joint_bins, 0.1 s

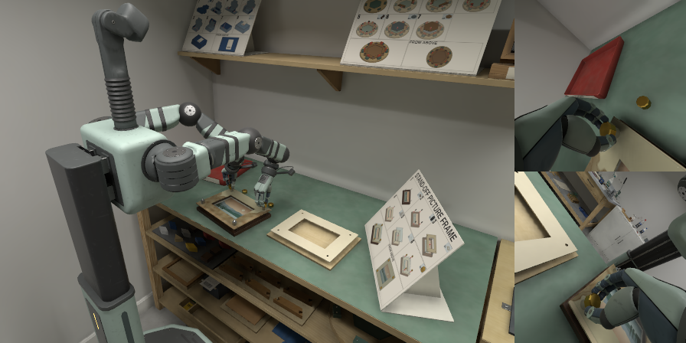R joints 94 -5 -2 41 -49 -89 -134, 504 -141 930, 0 0 -100, -99 -12 0, 19, tips 12 23 104, 20 55 105, 5 55 105, -8 36 47. L joints 102 -20 38 67 76 -15 61, 522 73 930, 0 0 -100, -35 -94 0, 19, tips 13 -24 104, 20 -55 105, 5 -55 105, -9 -36 47. Torso joints 826. Base. Camera -343 -886 1617, 66 61 -43, 68 -74 -1

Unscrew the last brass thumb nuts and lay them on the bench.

127 128 130 125 130 125 127 17 127 122 130 129 131 129 128 130 129 128 128 128 128 127 128 127 128 127 127 16 128 135 130 129 125 129 128 125 130 128 128 128 128 128 128 128
